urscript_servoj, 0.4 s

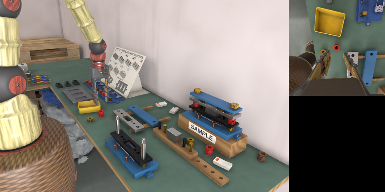R joints -51 9 36 99 -1 35 -55, 349 385 108, 1 -2 -100, 96 29 0, 47. Torso joints 304. Base. Camera 248 -696 570, 28 88 -38, 96 -29 2
servoj([-0.8854, 0.1627, 0.6309, 1.7358, -0.0238, 0.6153, -0.9570])
rq_move(165)
set_torso([0.304])
set_base([0.000, 0.000, 0.0000])

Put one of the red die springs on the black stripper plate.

servoj([-0.9090, 0.2316, 0.6588, 1.6950, -0.0096, 0.5496, -0.9453])
